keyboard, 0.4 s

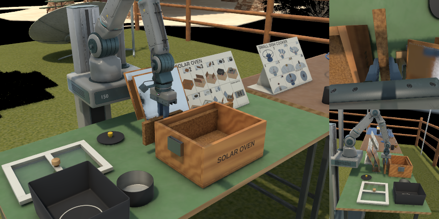R -14 527 1165, -1 100 1, -63 -1 78, 19. Base. Camera 656, -1 39 92, 100 2 0

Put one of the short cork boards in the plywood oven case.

> d14 r82 w17 q6 x19
